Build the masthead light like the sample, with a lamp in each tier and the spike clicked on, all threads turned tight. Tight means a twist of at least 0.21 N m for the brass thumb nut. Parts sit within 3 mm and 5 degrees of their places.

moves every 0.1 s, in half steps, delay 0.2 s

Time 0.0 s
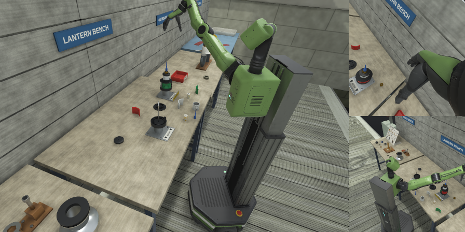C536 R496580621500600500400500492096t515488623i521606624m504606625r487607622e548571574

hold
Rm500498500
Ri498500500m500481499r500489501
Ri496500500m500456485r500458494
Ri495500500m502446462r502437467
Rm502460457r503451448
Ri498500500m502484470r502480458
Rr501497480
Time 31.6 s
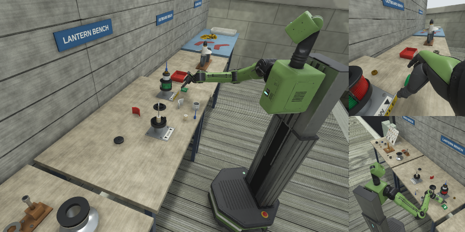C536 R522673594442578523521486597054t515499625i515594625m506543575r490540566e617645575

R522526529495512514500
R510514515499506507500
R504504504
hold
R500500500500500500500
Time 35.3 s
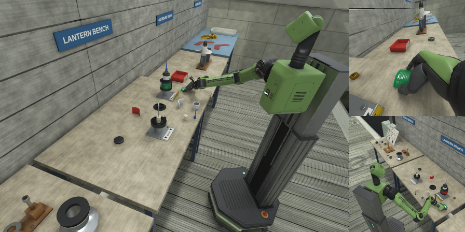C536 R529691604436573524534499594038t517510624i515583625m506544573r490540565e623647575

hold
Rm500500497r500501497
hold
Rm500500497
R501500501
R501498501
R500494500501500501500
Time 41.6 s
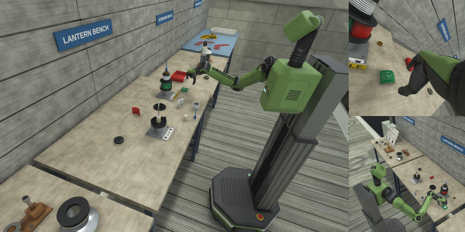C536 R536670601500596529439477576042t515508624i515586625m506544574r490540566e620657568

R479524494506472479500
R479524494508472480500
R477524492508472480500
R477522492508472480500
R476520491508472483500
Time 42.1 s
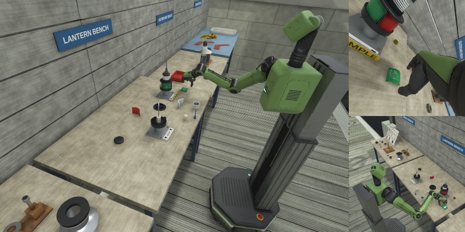C536 R530677600511593536418488556042t515508624i515586625m506544574r490540566e615659563

R480516492507478487500
R487512493504484490500
R493506496503492494500
hold
hold
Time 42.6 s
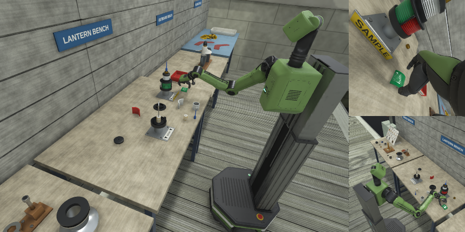C536 R525681599516588545407498536042t515508624i515586625m506544574r490540566e610660559

hold
hold
hold
R501500501
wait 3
R500514500500498500500t500504500i500496500
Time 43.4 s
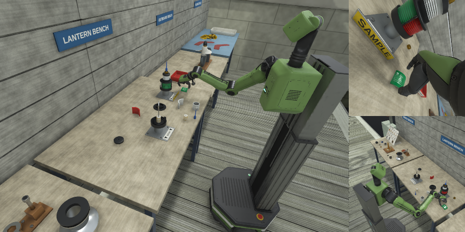C536 R525682599516588545406499535042t515508624i515586625m506544574r490540566e609660559

R500530500t500509500i500492500m500500498r500500498
R500534500t500503500i500497500m501500500r499500500
R500528500497498500500t500498500i500502500m500500501r500500501
R501520499m500500501r500500501
R500514500
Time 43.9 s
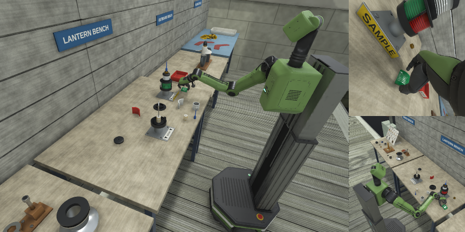C536 R525687599515588545406499534033t515514624i515580625m506544573r490540565e611661558

R500506500
hold
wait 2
R500500500t500506500i500496500
Ri500495500
R501500499i500495500
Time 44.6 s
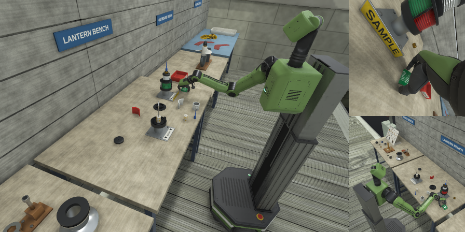C536 R525690599515588545406499534039t515510624i515583625m506544574r490540566e611662557

Rt500504500i500495500
Ri500495500
R500500500t500501500i500498500
Rt500505499i500495499m500500498r500500498
Rt501508499i501493499m500500497r500500497
Rm500500497r500500497
Rt501509499i501491499m500500497r500500497
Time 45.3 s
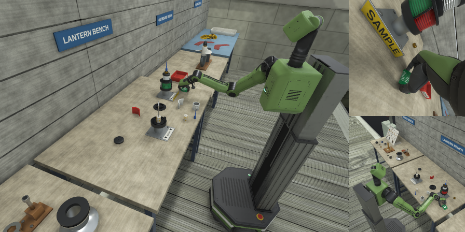C536 R525690599515588545406499534030t515515624i515577625m506544574r490540566e611662557

Rm500500497r500500497
Rm500500497r500500497
Rm500500497r500500497
hold
Rm500500497r500501497
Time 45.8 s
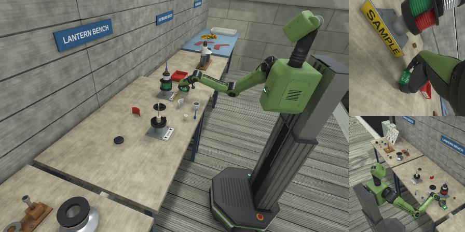C536 R525690599515588545406499534029t515516624i516577625m506544569r490540560e611662557

R500496500
R500492500m500500497
R500484500501500501500m500501498r500501499
R501480499500502503500
R504482501497508506500
R506484503495514512500
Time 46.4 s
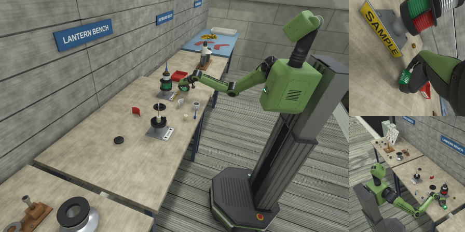C536 R525688599515588545406499534029t515516624i516577625m506544564r490542556e611662558

R509486503494518519500
R510486501492522523500
R513484501491522524500
R511484502491522524500
R511486502490522526500
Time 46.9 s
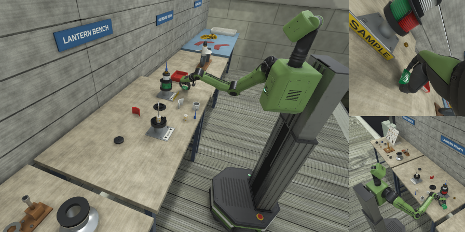C536 R527684599509592539412489547030t515516624i516577625m506545563r490542556e615661560

R510486501490522526500
R510488501490520526500
R507486501488520527500
R507488501487520526500
R507488501487518526500
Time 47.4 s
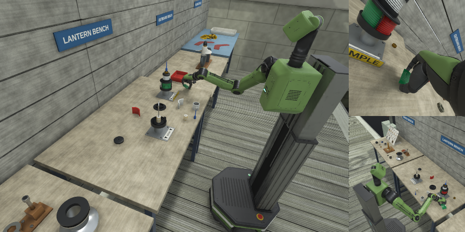C536 R529680599493595530428474565030t515516624i516577625m506545563r490542556e622661564

R506492503487518526500
R504492501485516527500
R503492500485516527500
R503494500485516527500
R499496501483514527500
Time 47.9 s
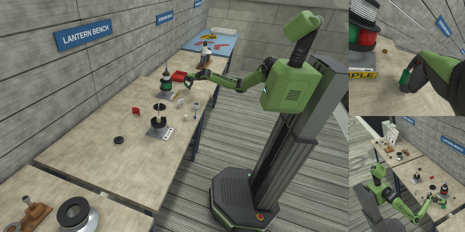C536 R530678599475594522446468578030t515516624i515577625m506545563r490542556e628659568

R499498501483514527500
R497498500481514526500
R497500500481514526500
R496500502481512526500
R494502500481512526500
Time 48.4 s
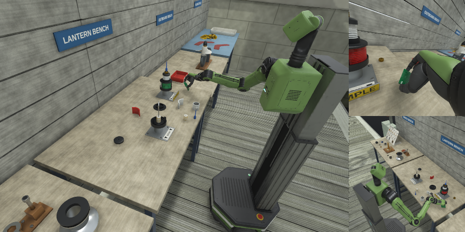C536 R529676599452587511468471590030t515516624i515576625m506545563r490542556e633658570

R493504499480512525500
R492504500478512523500
R490504499477512525500
R490504499477510525500
R492504500481508520500
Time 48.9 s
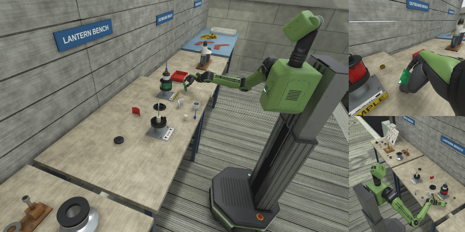C536 R526677599433574503485483597030t515516624i515577625m506545563r490542556e636658571

R494504500485506516500
R496502499489506512500
R497500500493504507500
R497500500
hold
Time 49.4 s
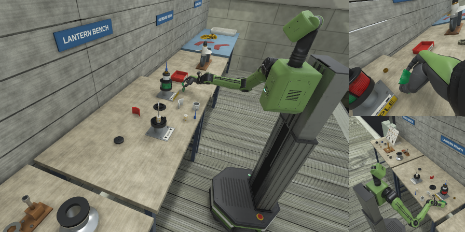C536 R524677599421561497494498600030t515516624i515577625m506545563r490542556e637658570

R500500500500500500500
hold
hold
R501502499
R500506497500500497500
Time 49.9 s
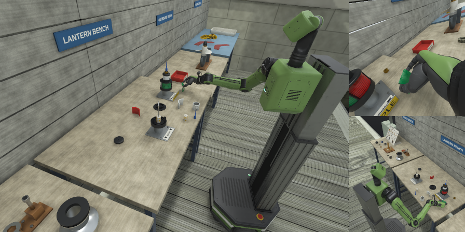C536 R523677599420560496495499600030t515516624i515577625m506545563r490542556e637658570

R499508499
R500508500500500497500
R506506500
R511502500
R516500501
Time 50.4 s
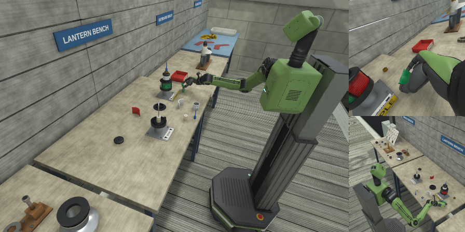C536 R524679599421561496495499600030t515516624i515577625m506545563r490542556e636659569

R518498501
R521500501
R524502501
R525504499
R524506501
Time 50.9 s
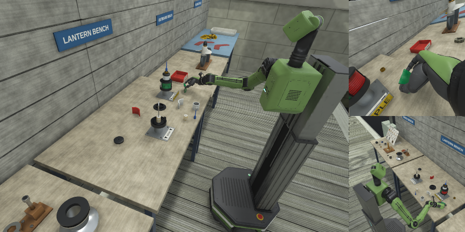C536 R528679599421561497495499600030t515516624i515577625m506545563r490542556e641657572

R524510501500500497500
R523514499500500494500
R521518501500500494500
R518518501500500494500
R518518501500500494500
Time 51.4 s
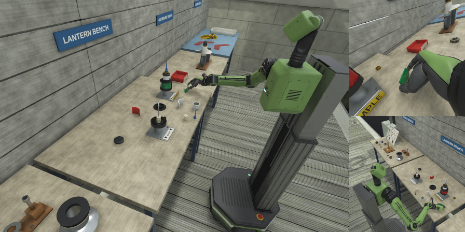C536 R535682599422563497495499600030t516516624i516577625m506545563r490542556e647652575

R516518501500500494500
R514518500500500494500
R513518498500500494500
R511518500500500494500
R508516500500500494500
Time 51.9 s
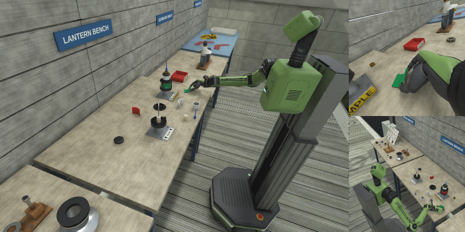C536 R539686600425566497495499600030t516516624i516577625m506545563r490542556e650651576

R507512498
R506508500500500497500
hold
hold
hold
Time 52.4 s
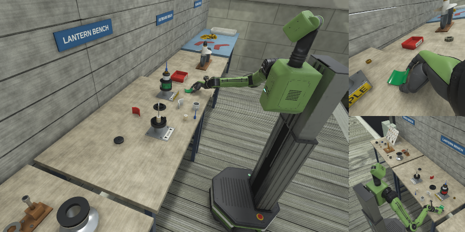C536 R542690600428569497495499600030t516516624i516576625m506545563r490542556e652652576

Rt500504500i500496500
Rt500499500i500499500
Rt500499500i500501500
Rt500498500i500503500
Rt500497500i500504500
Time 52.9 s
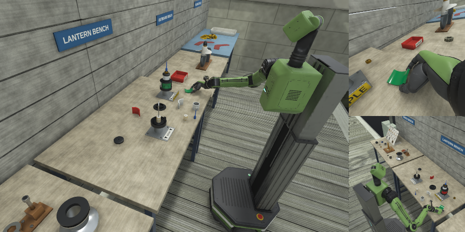C536 R542690600428569497495499600031t515515624i515577625m506545563r490542556e652652576

Rt500492500i500508500m500499503r500499502
Rt500487500i500513500m500500506r500499505
Ri500511500m500500506r500498507
Rm500500506r500499506
Rm500499505r500500505
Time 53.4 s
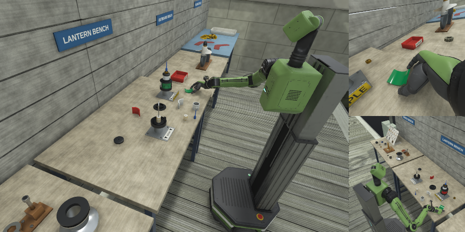C536 R542690600428569497495499600048t515504624i515590626m506544567r490541560e652652576

hold
Rm500500502
hold
hold
R500498500
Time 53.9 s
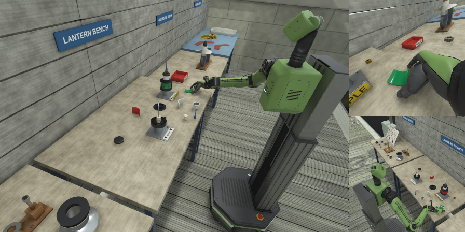C536 R542690600428569497495499600053t515500624i515593625m506543573r490541566e652652576

hold
R501496499
R503494500500500500500
R503486500501500501500
R504476498
R505470491507498498500
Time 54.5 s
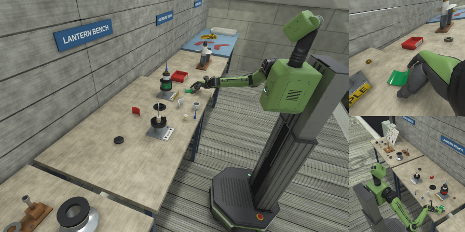C536 R542689600428569497495499600053t515500624i515593625m506544574r490541566e652651576

R504466479512494492500
R502468466515488487500
R500474456519484482500
R500480456522480479500
R500484459522480477500
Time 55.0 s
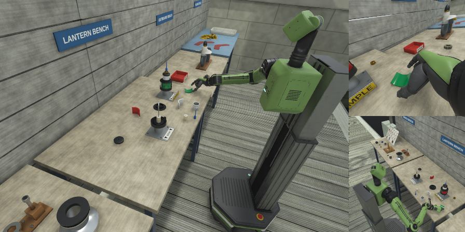C536 R543682596431572500491491599053t515500624i515593625m506544574r490541566e652647579

R502486463522480477500
R502488469520480478500
R499492477522480479500
R499494483522480479500
R498498490522480479500
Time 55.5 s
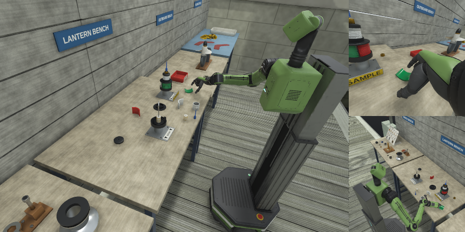C536 R544678585447585505469476592053t515500624i515593625m506544574r490541566e650651576

R497500494522480479500
R494504500523480478500
R492506506523480478500
R492508509522482479500
R493508510522482479500
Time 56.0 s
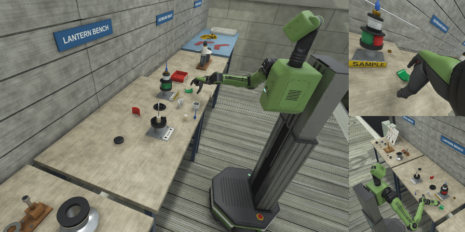C536 R544677583462591514449467580053t515500624i515593625m506544574r490541566e647654574

R492506512522480479500
R492506512523480478500
R492508512523480478500
R492506512522480479500
R492504512522480479500
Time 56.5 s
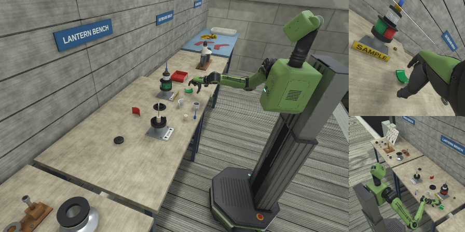C536 R543679587477593528429464561053t515500624i515593625m506544574r490541566e643657571

R492504512522480479500
R492504512522480479500
R490504510522480479500
R490504510522480479500
R490502510522480479500
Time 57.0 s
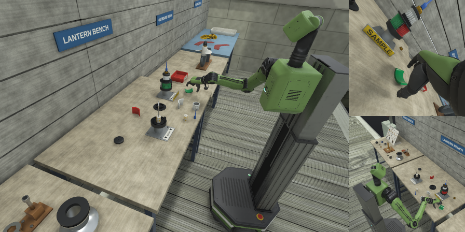C536 R541681591490588546412471537053t515500624i515593625m506544574r490541566e640659569

R489502512522480479500
R489500512522480479500
R489500512522480479500
R490500510522480479500
R489500509521482481500
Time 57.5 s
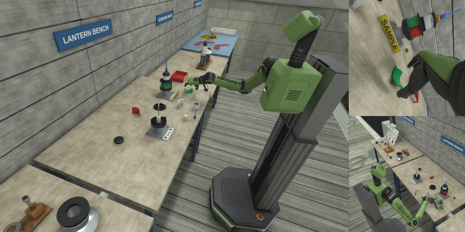C536 R538681594496580560403482516053t515500624i515593625m506544574r490541566e635661567

R492500506516486485500
R494500503510492493500
R499500501503496497500
hold
R500500500500500500500
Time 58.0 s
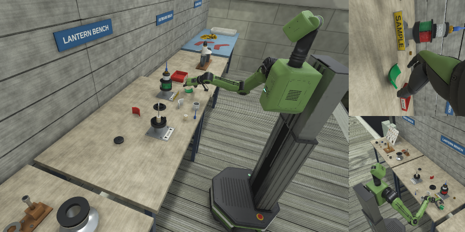C536 R536681597497569573400498499053t515500624i515593625m506544574r490541566e632662565

hold
R500502500500500497500t500504500i500497500
R497506500501500493500t500509501i500493501m500500498r500500498
R494514500502498489500t500503500i500498500m500500501r500499500
R493522499502496483500t500499500i500501500m500500501
R494526497501496484500r500500501
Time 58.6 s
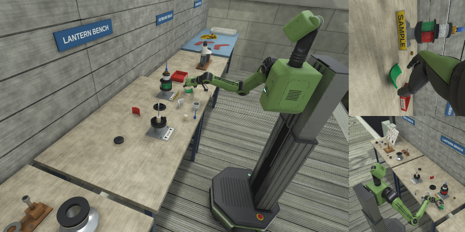C536 R536681598499568573400501498048t515504624i515590626m506544573r490541565e631663564

R499526499500498492500
R501520499
R503514500
R501506499500500500500
hold
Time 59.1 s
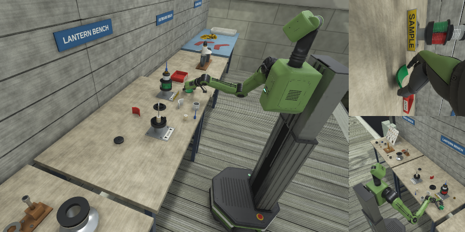C536 R535688598504567574401511495049t515503624i515591626m506544574r490540566e628665561

R499500499
hold
R500500500
Rt500505500i500496500
hold
R500502500500500500500
Rt500504500i500496500
Rt500501500i500499500
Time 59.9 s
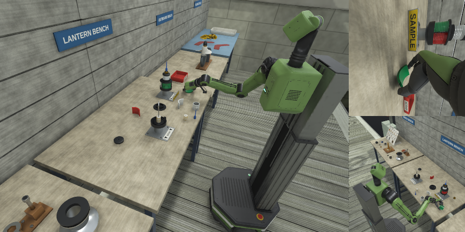C536 R535689598504567574401511495044t515507624i515588626m506544574r490540566e628665561

Rt500505500i500495500m500500499r500500499
Rt500510500i500491500m500500497r500500497
hold
Rt501511500i501490500m500500497r500500497
Rm500500497r500500497
Rm500500497
Rm500500497r500500497
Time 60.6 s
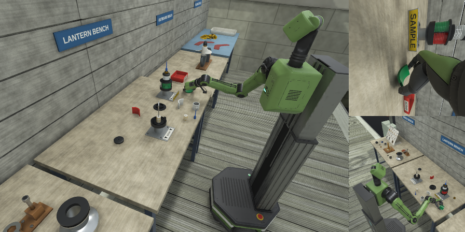C536 R535689598504568574401511495041t515509625i515586626m506544571r490540563e628665561

hold
Rm500500497r500501497
hold
R500498500m500500497r500501498
R500494500
R500490500
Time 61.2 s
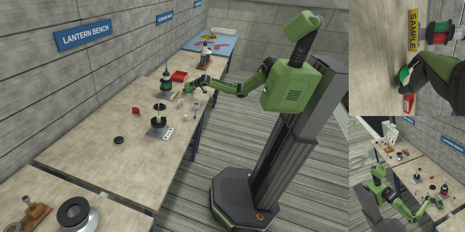C536 R535689598504568574401511495041t515509625i515586626m506544565r490541557e628665561

R499484499500502503500m500501499r500502499
R500482500497506506500
R501488501492512509500
R501492501488516513500
R500492503485520516500
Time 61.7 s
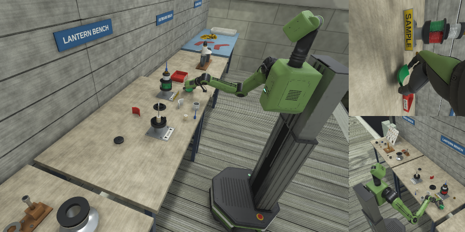C536 R535686598504569573400508498041t515509625i515586626m506545563r490543556e628665562

R500490503484522518500
R501490501484524520500
R503492503482524522500
R503494503482524522500
R503494503484522520500
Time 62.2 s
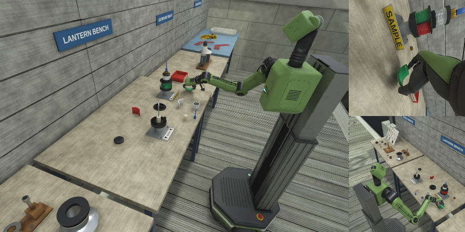C536 R535684598505579561402493518041t515509625i515586626m506545563r490544556e628663563

R503494503484522520500
R503494503484522520500
R503496503484522520500
R503496503482522522500
R506496503482524522500
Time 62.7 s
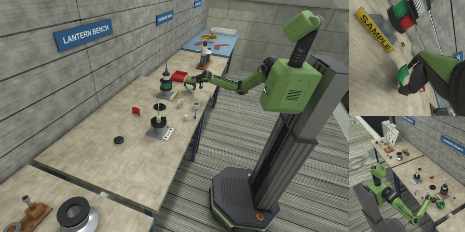C536 R536683598501588548410480539041t515509625i515586626m506545563r490544556e630661566

R506494503482522522500
R503496503484522520500
R503498503482522522500
R506500503484522523500
R506498503484522523500
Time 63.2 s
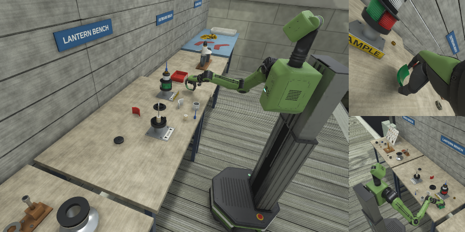C536 R536682598490594532428470562041t515509625i515586626m506545563r490544556e632660568

R506498503482522522500
R504500501482522522500
R504502501484520523500
R506500503484520523500
R507502501482520522500
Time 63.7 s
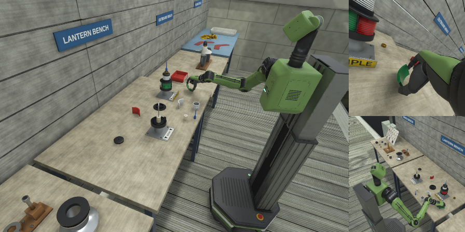C536 R537682598474594521449469580041t515509625i515586626m506545563r490544556e636658570

R504502501482520522500
R504502501482522522500
R504502501481522523500
R506504500481520523500
R506504500482520522500
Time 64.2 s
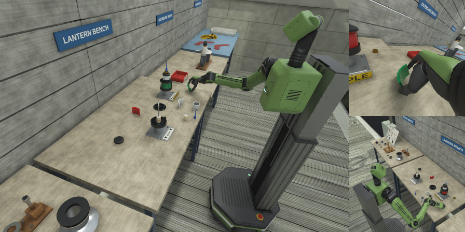C536 R538683598458590512473475593041t515509625i515586626m506545563r490544556e639657571

R506504500482520522500
R504504501482520522500
R504504501482520522500
R506506500482520519500
R504504498485516516500
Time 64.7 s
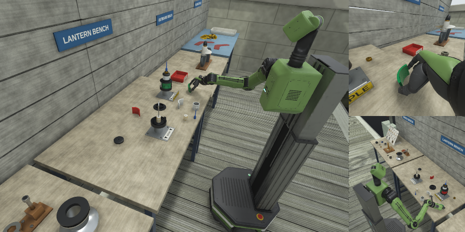C536 R539683599443582507493487599041t515509625i515586626m506545563r490544556e642656572

R501502499489512512500
R503502500492508509500
R503502500495504506500
R500500500
R500498500500500500500
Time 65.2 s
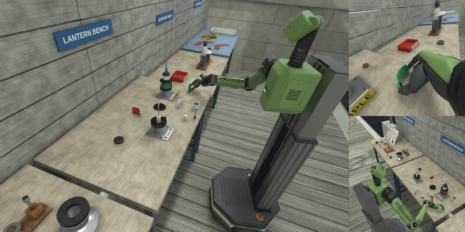C536 R539684599432573506508500600041t515509625i515586626m506545563r490544556e644656572

hold
R500500500
R500502500
R499504499500498500500
R499506499
R500506500500498500500
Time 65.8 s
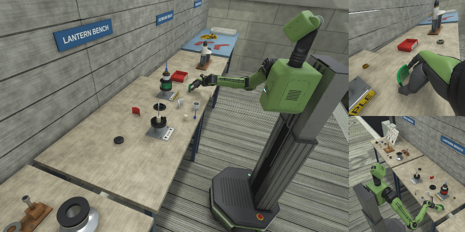C536 R539684599432573506508500600041t515509625i515586626m506545563r490544556e644656572

R500506500
R500504500
R501504499500498500500
hold
R500500500
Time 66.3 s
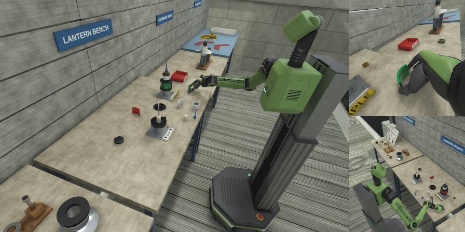C536 R539686599432573504507500600041t515509625i515586626m506545563r490544556e644657572

hold
hold
hold
Rt501505500i500495500
Rt499500500i500499500
Rt500498500i500502500
